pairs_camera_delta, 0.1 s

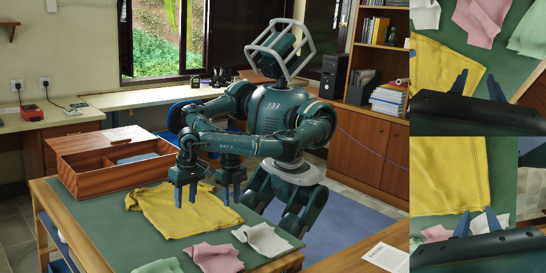R 94 229 1444, 3 98 21, 83 -14 53, 34. L -61 203 1277, -7 93 36, -76 19 -62, 44. Base. Camera 764, 3 -95 -32

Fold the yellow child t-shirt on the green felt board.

R: position x=+8 y=+14 z=-3 rotation rx=+0.4 ry=-1.7 rz=-0.4 | L: position x=-3 y=+5 z=+4 rotation rx=-0.8 ry=+2.9 rz=+0.6
